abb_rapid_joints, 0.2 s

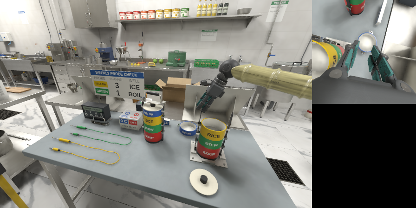R joints 128 61 64 99 122 76 -33, 750 -333 204, 15 37 -92, 92 -39 -1, 36. Torso joints 450. Head -6 26. Camera 142 -10 530, 89 -9 -44, -10 -99 0
MoveAbsJ [128.2,60.8,63.9,98.5,121.9,75.7,-33.2], vmax, fine, tool0;
g_MoveTo 36.0;
Set_torso [449.8];
Set_head [-5.9,26.0];

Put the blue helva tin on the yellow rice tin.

MoveAbsJ [124.2,55.5,63.0,93.2,121.0,76.3,-40.8], vmax, fine, tool0;
